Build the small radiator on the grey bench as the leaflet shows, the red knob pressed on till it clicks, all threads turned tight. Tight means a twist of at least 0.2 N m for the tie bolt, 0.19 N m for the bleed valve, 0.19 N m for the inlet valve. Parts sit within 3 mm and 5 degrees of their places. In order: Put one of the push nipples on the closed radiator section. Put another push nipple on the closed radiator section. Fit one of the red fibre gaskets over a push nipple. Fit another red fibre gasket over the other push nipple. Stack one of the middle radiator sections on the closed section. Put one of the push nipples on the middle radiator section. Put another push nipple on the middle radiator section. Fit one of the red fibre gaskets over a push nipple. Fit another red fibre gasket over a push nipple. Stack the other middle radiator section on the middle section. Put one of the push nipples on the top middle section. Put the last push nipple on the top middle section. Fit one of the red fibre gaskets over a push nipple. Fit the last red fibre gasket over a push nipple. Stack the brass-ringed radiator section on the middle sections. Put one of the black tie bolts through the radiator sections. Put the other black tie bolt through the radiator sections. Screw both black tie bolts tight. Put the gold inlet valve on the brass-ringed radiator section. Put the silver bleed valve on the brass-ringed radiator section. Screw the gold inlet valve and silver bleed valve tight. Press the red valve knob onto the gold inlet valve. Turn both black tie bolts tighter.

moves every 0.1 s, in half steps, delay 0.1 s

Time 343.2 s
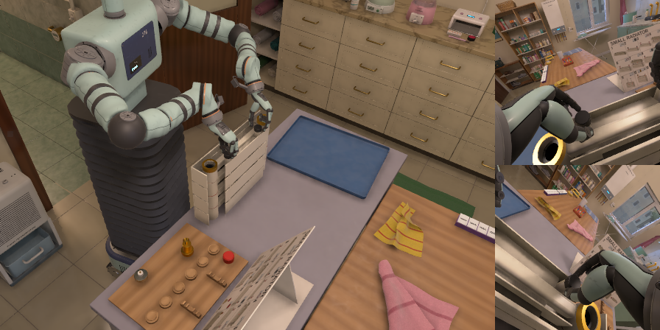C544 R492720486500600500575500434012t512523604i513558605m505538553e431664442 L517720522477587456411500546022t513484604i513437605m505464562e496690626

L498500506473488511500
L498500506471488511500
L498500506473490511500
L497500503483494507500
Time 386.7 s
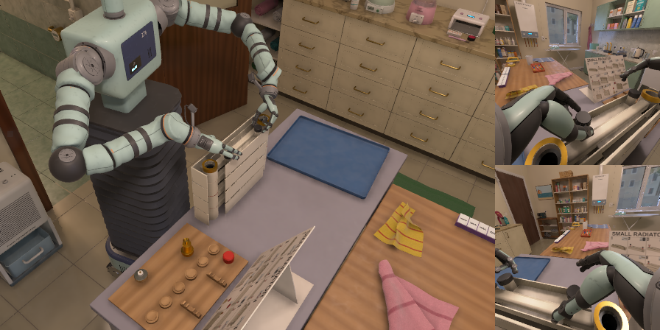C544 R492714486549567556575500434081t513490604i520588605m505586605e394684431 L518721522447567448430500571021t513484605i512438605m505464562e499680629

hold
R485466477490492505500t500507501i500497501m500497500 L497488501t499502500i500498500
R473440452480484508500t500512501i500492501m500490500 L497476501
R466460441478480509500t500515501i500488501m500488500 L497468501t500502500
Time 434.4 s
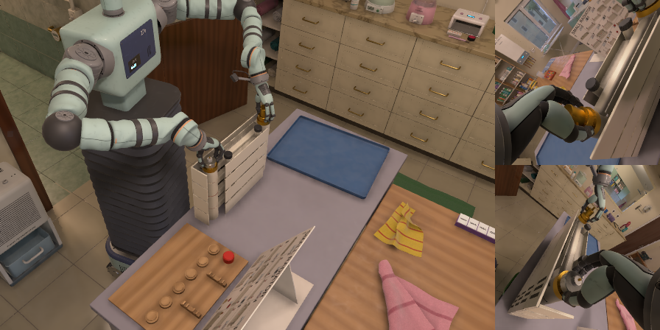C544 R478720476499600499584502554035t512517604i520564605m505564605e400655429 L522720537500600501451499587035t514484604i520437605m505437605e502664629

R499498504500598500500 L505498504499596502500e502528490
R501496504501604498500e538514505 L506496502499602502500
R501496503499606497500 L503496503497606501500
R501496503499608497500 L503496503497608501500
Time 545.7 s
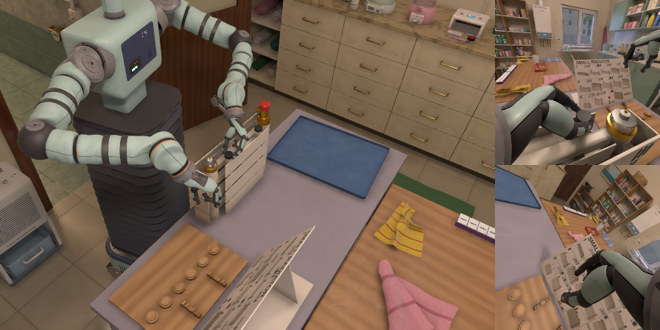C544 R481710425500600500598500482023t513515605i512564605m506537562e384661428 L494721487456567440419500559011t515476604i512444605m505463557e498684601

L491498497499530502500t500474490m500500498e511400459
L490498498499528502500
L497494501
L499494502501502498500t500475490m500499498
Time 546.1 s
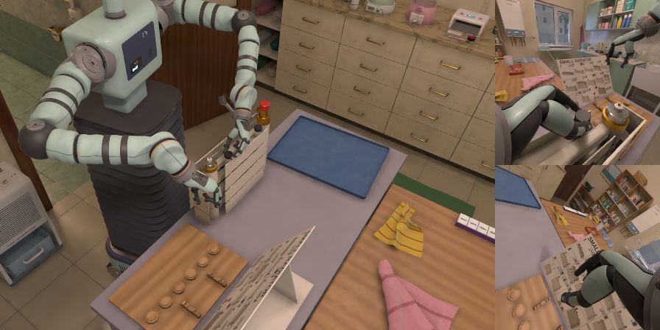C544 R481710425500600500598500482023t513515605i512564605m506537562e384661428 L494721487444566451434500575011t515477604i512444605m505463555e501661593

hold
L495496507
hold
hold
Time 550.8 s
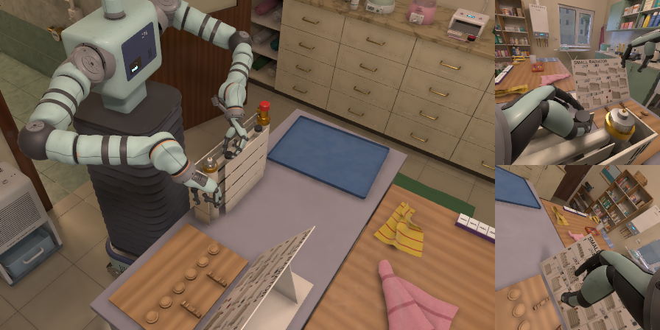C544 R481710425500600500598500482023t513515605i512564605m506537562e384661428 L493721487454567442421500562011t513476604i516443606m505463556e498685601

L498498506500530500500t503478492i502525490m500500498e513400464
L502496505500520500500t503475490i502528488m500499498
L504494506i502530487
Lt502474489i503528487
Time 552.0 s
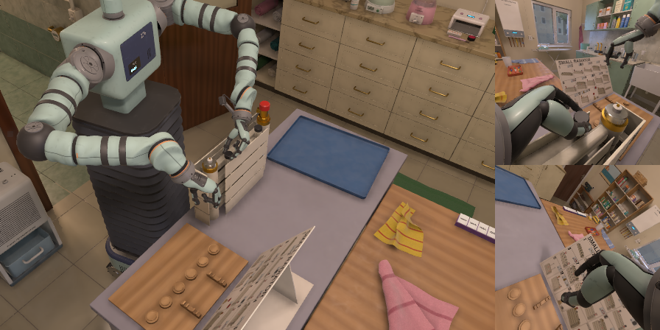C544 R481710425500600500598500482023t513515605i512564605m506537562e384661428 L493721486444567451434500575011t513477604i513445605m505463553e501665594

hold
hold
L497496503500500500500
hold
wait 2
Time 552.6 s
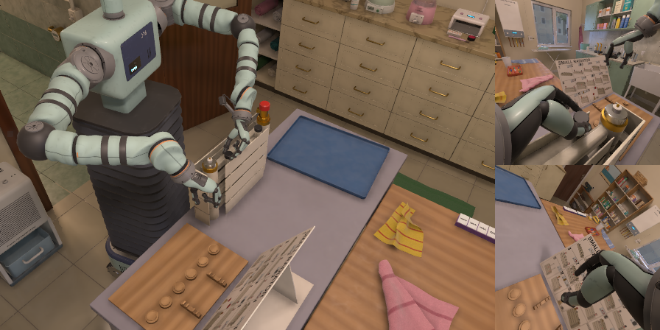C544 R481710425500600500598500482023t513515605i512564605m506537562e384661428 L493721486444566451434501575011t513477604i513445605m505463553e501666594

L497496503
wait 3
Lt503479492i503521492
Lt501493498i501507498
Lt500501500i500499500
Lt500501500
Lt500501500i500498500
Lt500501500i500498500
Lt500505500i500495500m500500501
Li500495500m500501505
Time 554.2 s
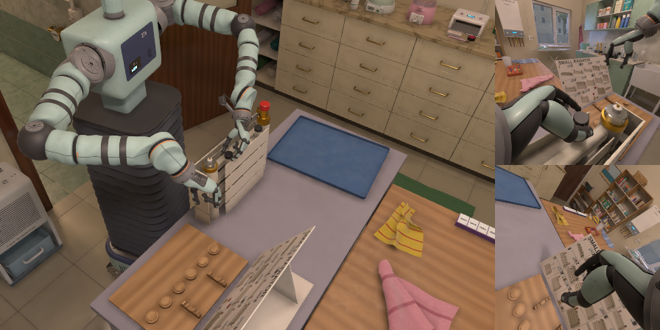C544 R481710425500600500598500482023t513515605i512564605m506537562e384661428 L493721486444567451434500575021t512484605i513438605m505464559e501665594

Lt500499500
hold
Lm500500501
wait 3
L499500508503492499500e501500504
L500500511503484499500e502508511
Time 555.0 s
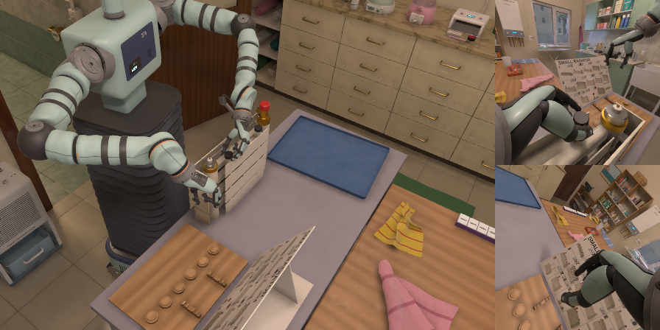C544 R481710425500600500598500482023t513515605i512564605m506537562e384661428 L493721486444567451434500575020t513483605i513438605m505464562e501666594

L497496508500480500500e500546523
L495496507498474499500e494576528
L497496508498470499500e487578523
L496496505498468499500
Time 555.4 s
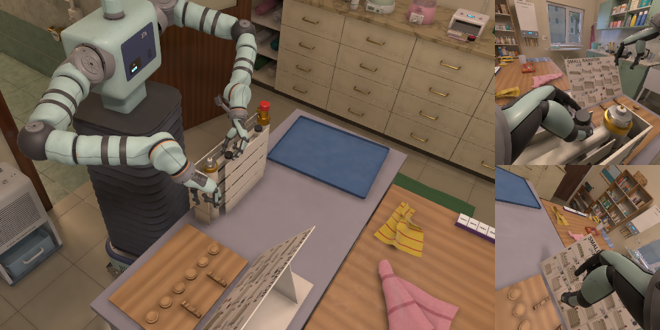C544 R481710425500600500598500482023t513515605i512564605m506537562e384661428 L494721487453568443423500564020t513483605i513438605m505464563e501675599

L495496502500468500500
L495498502500470500500
L497498503498470499500
L496498505498472499500
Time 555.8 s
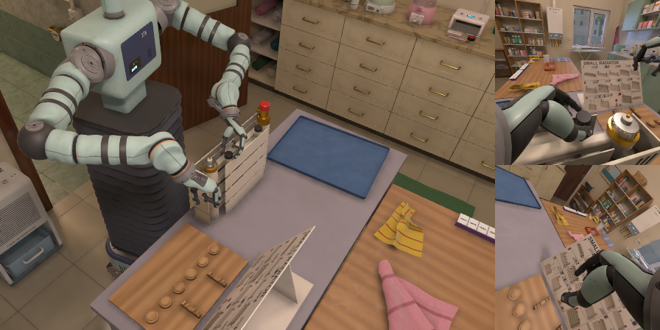C544 R481710425500600500598500482023t513515605i512564605m506537562e384661428 L494721487467567434410500544020t513483605i513438605m505464563e497688600

L494498504500476500500
L496498505500478500500
L497496503500486500500
hold
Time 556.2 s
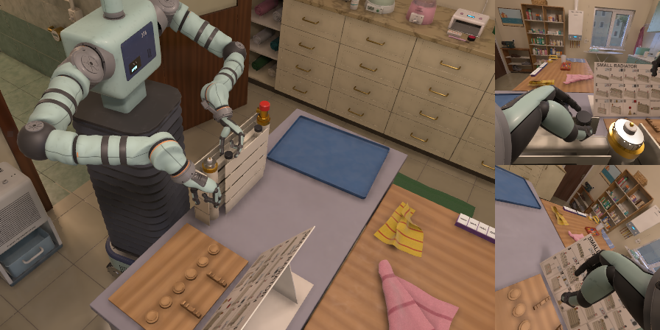C544 R481710425500600500598500482023t513515605i512564605m506537562e384661428 L494721487481567428403500526020t513483605i513438605m505464563e493695598

hold
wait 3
L499498502
hold
hold
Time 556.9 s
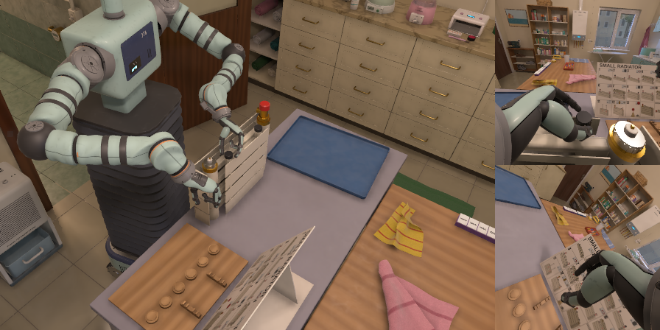C544 R481710425500600500598500482023t513515605i512564605m506537562e384661428 L494721487482567428403500524020t513483605i513438605m505464563e493696597

hold
Lt500497500i500503500
Lt500495500i500505500
Lt500495500i500505500
Lt500495500i500505500
Lt500501500i500505500
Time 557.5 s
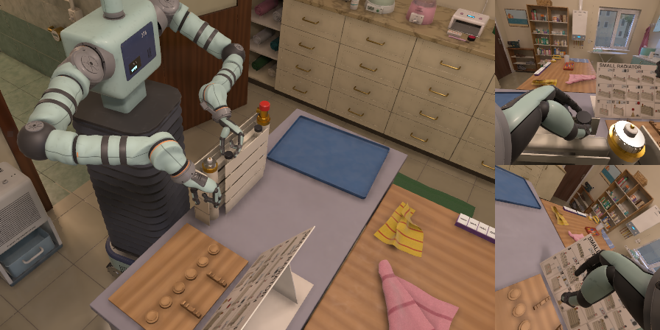C544 R481710425500600500598500482023t513515605i512564605m506537562e384661428 L494721487482567428403500524015t513480605i513442605m505464563e493696597

Lt501490497i501510497m500500499
Lt502479493i503519493m500500497
Lt503471489i504525489
L499496504500502500500m500500497
L499496502500516500500t503472489i503525489m500500497e514478507
L501496503500528500500
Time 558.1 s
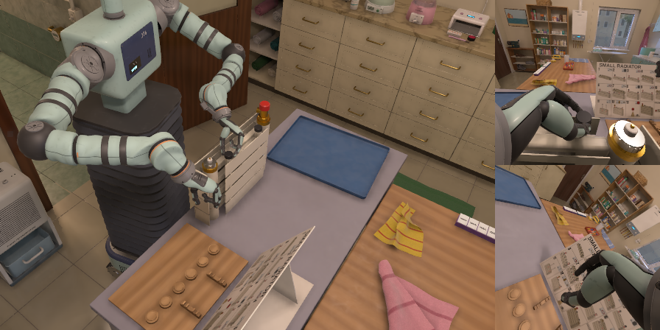C544 R481710425500600500598500482023t513515605i512564605m506537562e384661428 L494721487482567428403500524011t513478604i514445605m506464560e493696597

L501496503498534499500i503525489m500500497
L502496501498536499500
L500496500500536500500e522440499
L499496502500532500500m500500498
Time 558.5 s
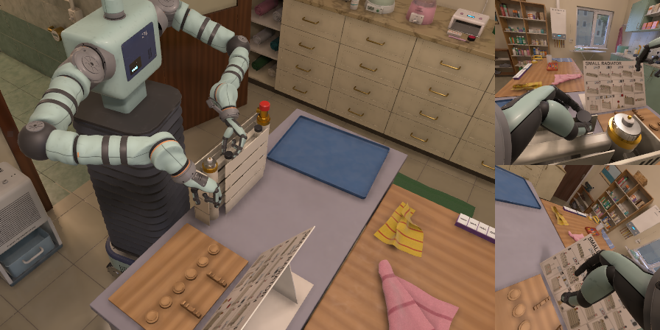C544 R481710425500600500598500482023t513515605i512564605m506537562e384661428 L494721487466567434412500547011t515478604i514445605m506463556e497688600

L501494504500520500500
hold
Lt499471488i504524490m500499498
hold
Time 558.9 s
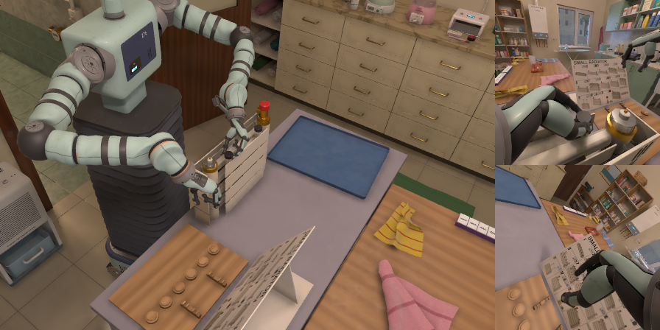C544 R481710425500600500598500482023t513515605i512564605m506537562e384661428 L494721487456567440419501559012t516479605i513446604m506463555e500680600

hold
hold
hold
L496492505
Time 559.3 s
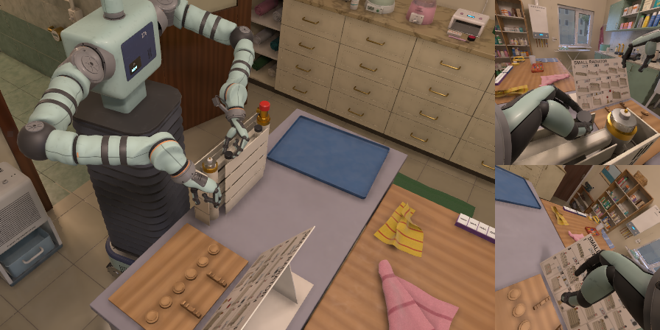C544 R481710425500600500598500482023t513515605i512564605m506537562e384661428 L494721487456567440419500559012t515478605i514446605m506462553e500680600

hold
L495494502
hold
hold
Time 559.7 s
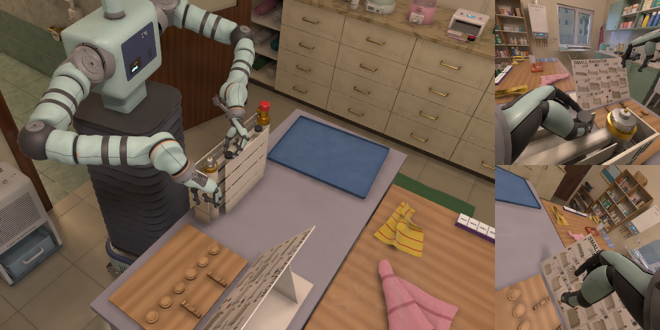C544 R481710425500600500598500482023t513515605i512564605m506537562e384661428 L494721487456567440419500559011t513477604i514445605m506462553e500679600

Lt500486496i501514496
Lt500501500i500501500
Li500499500
Lt500502500i501499500
Lt501502500i501499500
Lt501503500i501499500
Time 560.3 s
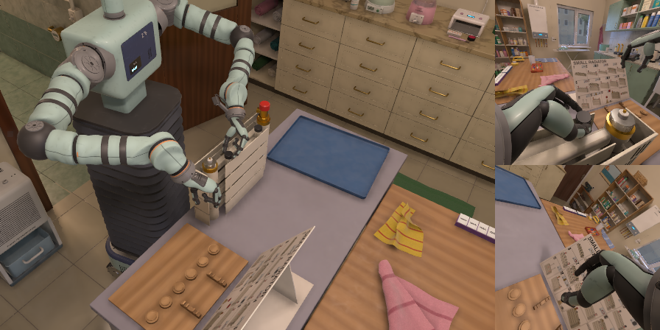C544 R481710425500600500598500482023t513515605i512564605m506537562e384661428 L494721487456567440420500560015t513479604i514441606m506462553e500679600

Lt500505500i500496500m500501503
Lt500504500i499496499m500501506
Lm500502506
Lt500501500i499500500m500500505
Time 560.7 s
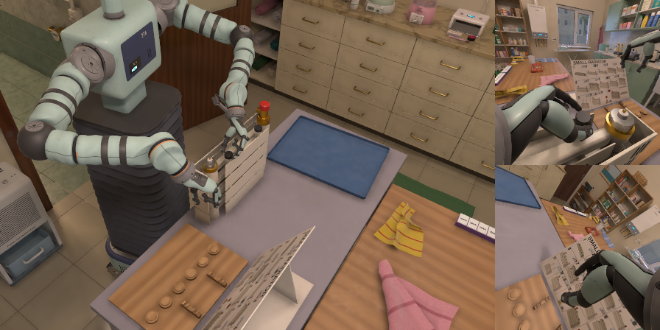C544 R481710425500600500598500482023t513515605i512564605m506537562e384661428 L494721487456567440420500560020t513483604i514438605m506464557e500679600

Lm500500504
hold
Lt500499500
hold
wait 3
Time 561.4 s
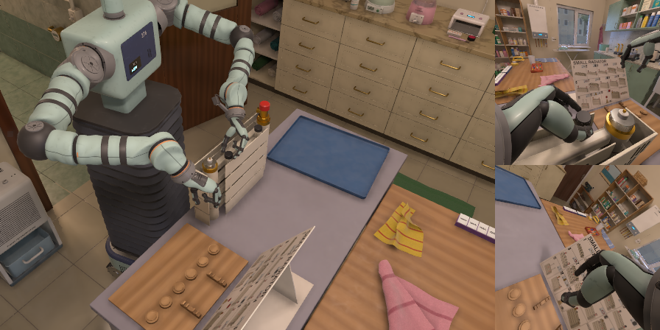C544 R481710425500600500598500482023t513515605i512564605m506537562e384661428 L494721487456567440420500560020t513483604i513438606m506464562e500679600

hold
L499498502
hold
L499498502
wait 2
L495498502500484500500
L494498504500468500500
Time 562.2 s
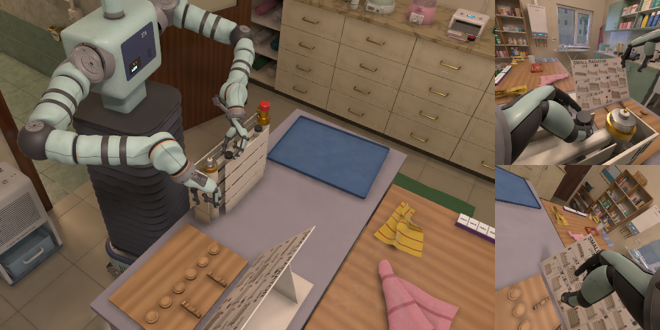C544 R481710425500600500598500482023t513515605i512564605m506537562e384661428 L494721487457567440419500558019t513483604i513438606m506464562e500679600

L496496505498464499500
L494496504498462499500
L494496504500462500500e478542479
L495496502500464500500
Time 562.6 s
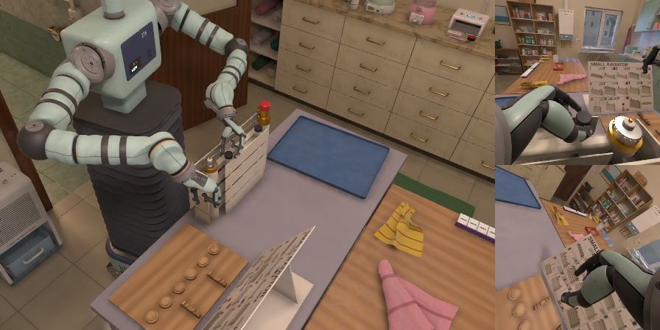C544 R481710425500600500598500482023t513515605i512564605m506537562e384661428 L494721487475567430406500533019t513483604i513438606m506464562e495692600

L496496501498478499500
L497496503
hold
Lt500498500i500503500
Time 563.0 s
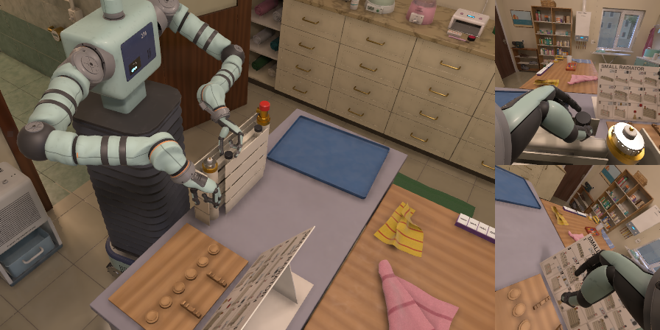C544 R481710425500600500598500482023t513515605i512564605m506537562e384661428 L494721487485567427402500520019t513483604i513438606m506464562e492697597

Lt500496500i500506500
L499498502
Lt500496500i500506499
Li500505499
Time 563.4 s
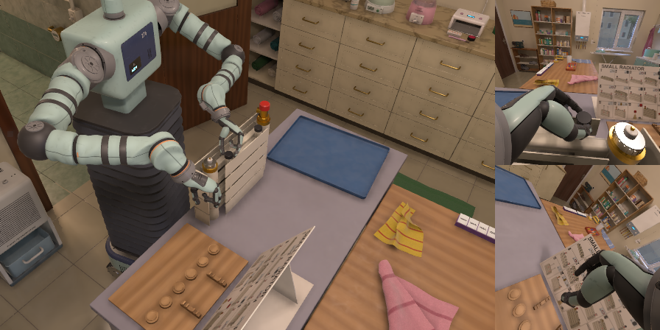C544 R481710425500600500598500482023t513515605i512564605m506537562e384661428 L494721487485567427402500521015t513480604i513443606m506464562e492697597

Lt501486496i502515495m500500499
Lt502476492i504524491m500500497
Lt502473490i504526489
L499496502500502500500m500500497
L499498502500516500500t503473490m500500497
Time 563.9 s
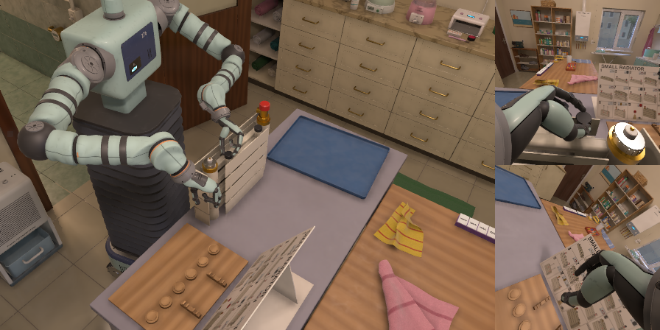C544 R481710425500600500598500482023t513515605i512564605m506537562e384661428 L494721487485566427402500521010t512478604i520447605m506464559e492697597

L503502503503530499500t506474490
L504504506502536501500t508473490m500500497e524454517
L502506505501538503500
L501506503502540501500
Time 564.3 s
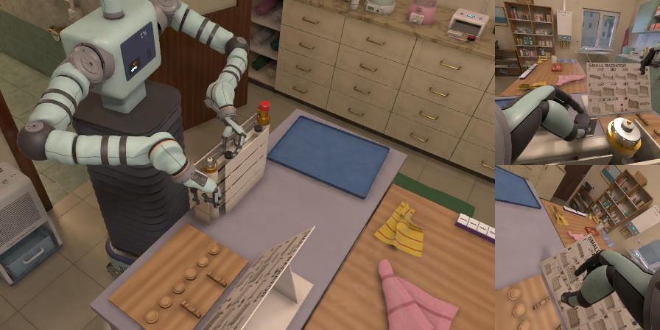C544 R481710425500600500598500482023t513515605i512564605m506537562e384661428 L494720487470567432409501542011t513479604i516447605m506464556e496690600

L501504503502538501500m500499498
L499502502501522503500
hold
L498498506500502500500
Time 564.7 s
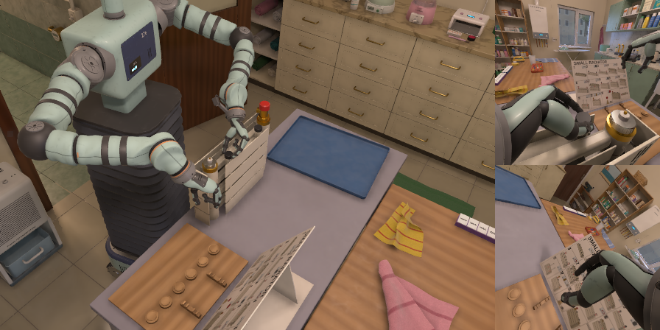C544 R481710425500600500598500482023t513515605i512564605m506537562e384661428 L494721486456567440419500559012t517479605i515446605m506463554e499680600

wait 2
Lt500486496i501513496
Lt499500500i500501500
Lt500501500i500499500
Lt500502500i500499500
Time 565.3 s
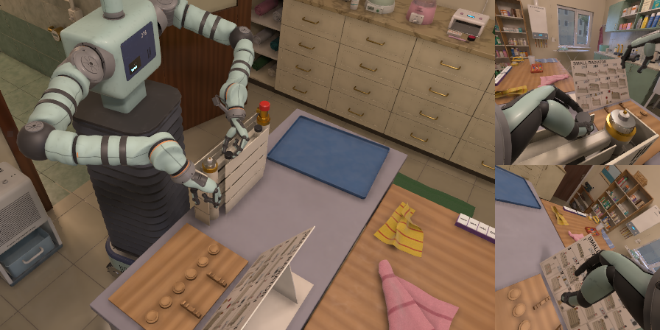C544 R481710425500600500598500482023t513515605i512564605m506537562e384661428 L494721486456567440420501560014t517480605i514445605m506463554e499680600

Lt500502500i500499500
Lt500502500i500498500
Lt498504500i499495500m500501503
Lt497502500i499495500m500500505
Li499497500m500500505
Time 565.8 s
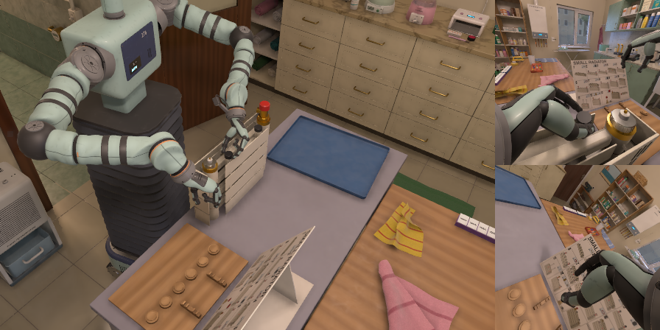C544 R481710425500600500598500482023t513515605i512564605m506537562e384661428 L494721487456567440420500560018t517483605i514441605m506463554e500680600

Lt497500500m500500505
Li499500500m500500504
Lt499499500
hold
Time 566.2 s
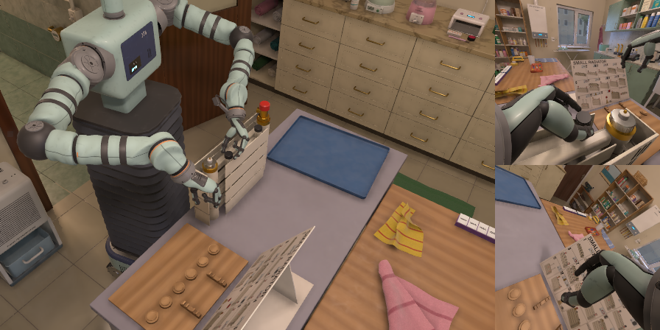C544 R481710425500600500598500482023t513515605i512564605m506537562e384661428 L494721487456567440420500560021t513484605i513438605m506463561e500680600

Lm500500501
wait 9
L494498504500484500500
L494498506500468500500
L495496507500462500500e481552495
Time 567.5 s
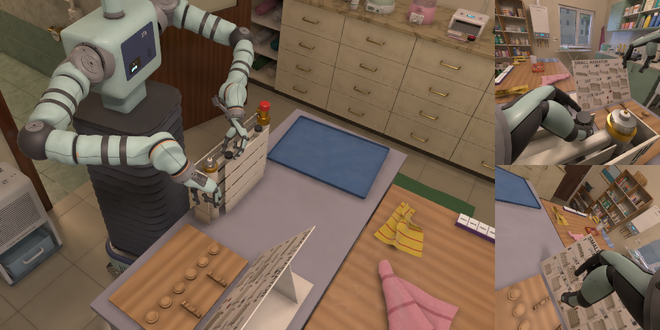C544 R481710425500600500598500482023t513515605i512564605m506537562e384661428 L494721487459567438417500556020t513483605i513438605m506463562e499683600

L494496504500462500500e479544486
L495496502500462500500
L493496502498460499500
L492498504499460497500
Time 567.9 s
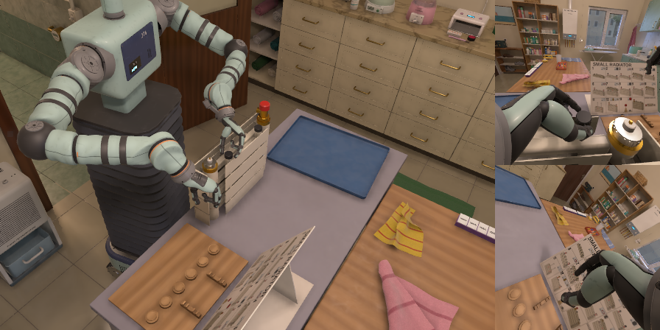C544 R481710425500600500598500482023t513515605i512564605m506537562e384661428 L494721487478567429404500530020t513483605i513438605m506463562e494694598

L492498504501464498500
L495496502500478500500
hold
hold
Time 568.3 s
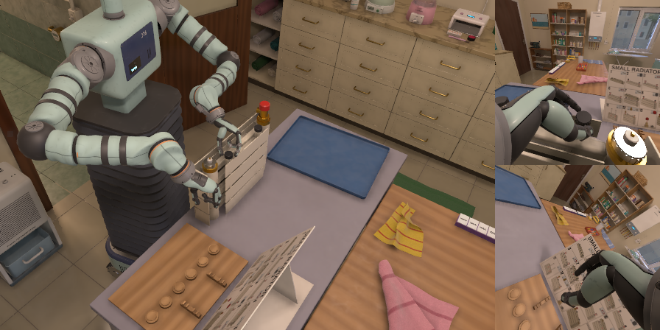C544 R481710425500600500598500482023t513515605i512564605m506537562e384661428 L493721487496567426400500505020t513483605i513438605m506463562e488702593

L501498504t500496500i500503500
Lt500494500i500505500
Li500505500
Lt499499500i500506500
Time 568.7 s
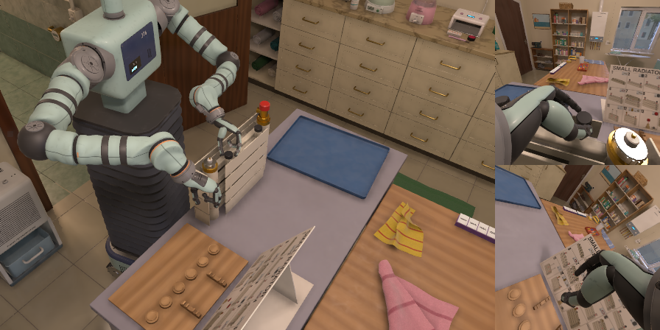C544 R481710425500600500598500482023t513515605i512564605m506537562e384661428 L494721487497567426400500505017t513481605i513440605m506463562e488702593

Lt500497499i501503499
Lt501486496i502512496m500500499
Lt502476492i503521492m500500497
Lt503471488i504526489
L499496502500502500500t503472489i504525490m500500497
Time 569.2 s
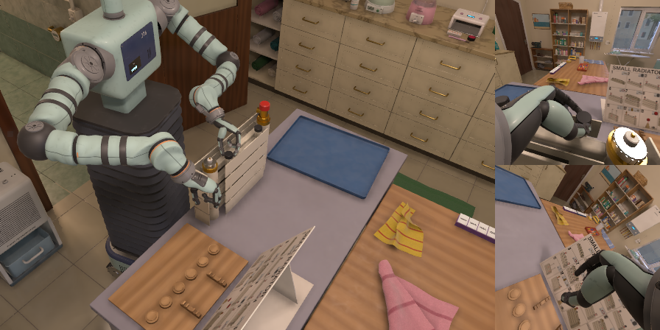C544 R481710425500600500598500482023t513515605i512564605m506537562e384661428 L493721487496567426400500505012t513478604i513445605m506463560e488702593

L501498503500516500500m500500497
L503498503500532500500
L504496501500538500500m500500497
L504496501500540500500
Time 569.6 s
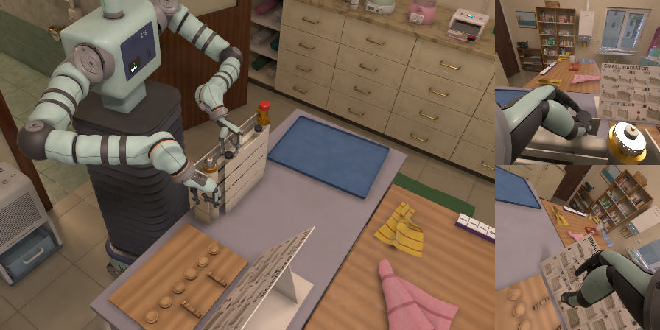C544 R481710425500600500598500482023t513515605i512564605m506537562e384661428 L494721487485567428402500520011t515478604i513445605m506463557e490699596

L503496499500540500500
L501498496500540500500m500500498
L499496497499540502500
L499496496499538502500e524434498
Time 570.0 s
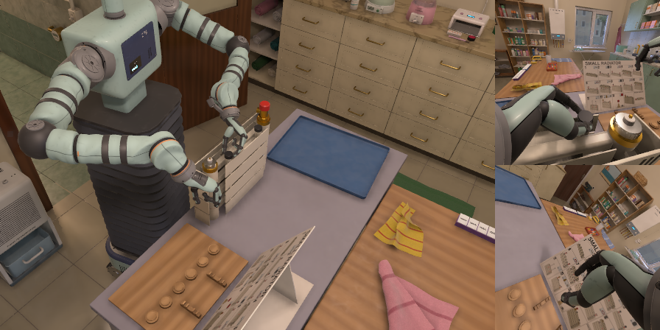C544 R481710426500600500598500482023t513515605i512564605m506537562e384661428 L494721488465568435412500548011t516478605i513446604m506463555e496690601

L496496494497524501500t500473489m500499498
hold
L491496495
hold
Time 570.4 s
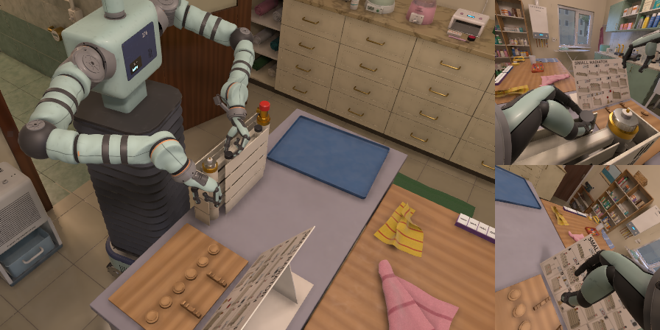C544 R481710426500600500598500482023t513515605i512564605m506537562e384661428 L495721488456567440419500559010t514477604i513447604m506462553e499682601

L491496495500502500500
hold
hold
hold
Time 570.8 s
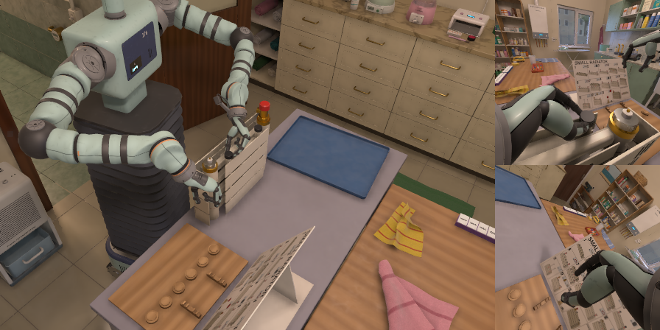C544 R481710426500600500598500482023t513515605i512564605m506537562e384661428 L495721488456567440420500559007t511474603i513448604m506462553e499681601

L496496499500500500500
hold
Lt507479492i503521491
Lt505484495i502515494m500500501
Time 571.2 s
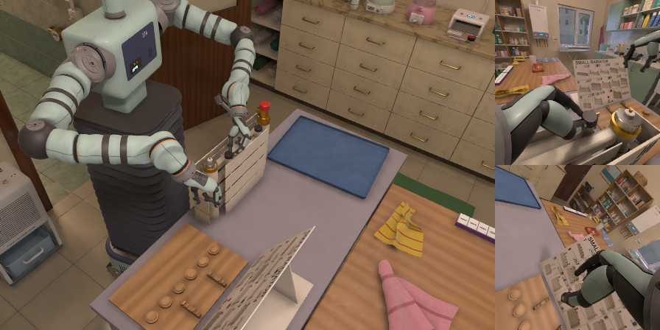C544 R481710426500600500598500482023t513515605i512564605m506537562e384661428 L496721489456567440419500559002t509470602i514451604m506462552e500681602

Lt505488497i501511496
Lt505492498i501507497m500501502
Lt504502500i500497500m500501504
Lt504511502i499489502m499500505
L489498494t504513502i499487502m499500504
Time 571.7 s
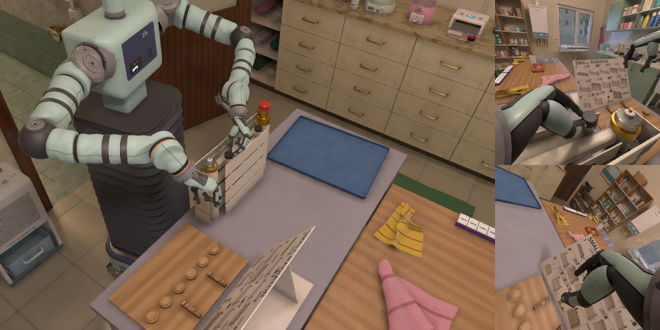C544 R481710426500600500598500482023t513515605i512564605m506537562e384661428 L496721489456567440419500559002t509471603i514450604m506463555e500681602

Lt505514501i499488501
Lt504509500i500495500m500500502
Lt501503500i500499500
Lt499499500m500500504
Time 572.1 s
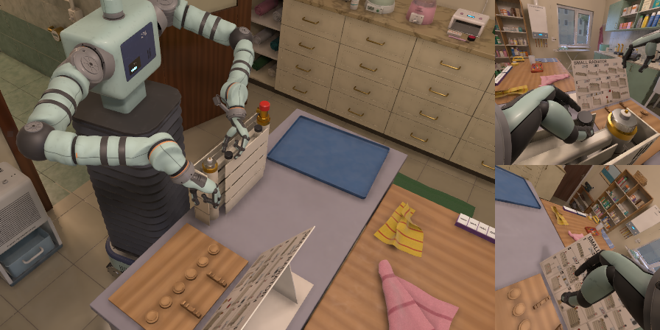C544 R481710425500600500598500482023t513515605i512564605m506537562e384661428 L495721487456567440420500560023t514485604i513437605m505463559e499681601

Li500501500
Lm500500502
Lm500500501
hold
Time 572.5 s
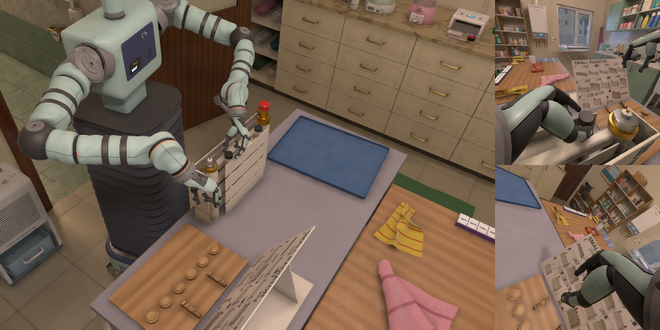C544 R481710425500600500598500482023t513515605i512564605m506537562e384661428 L495721488456567440420500559021t513484604i513438605m505463562e499681601

hold
hold
hold
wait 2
R514498543510502497500t500501500i500499500 L496488501t500501500i500499500
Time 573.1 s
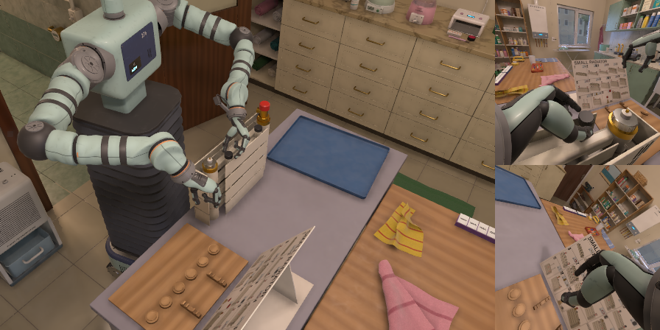C544 R481710425500600500598500482023t513515605i512564605m506537562e384661428 L495721488456567440420500559021t513484604i513438605m505463562e500681601

R529500585519506494500 L492478497t500502500i500498500
R535500598524506494500 L494468498
R535498598524504494500 L498464510501500498500
R535500598524506494500 L501474549508500495500
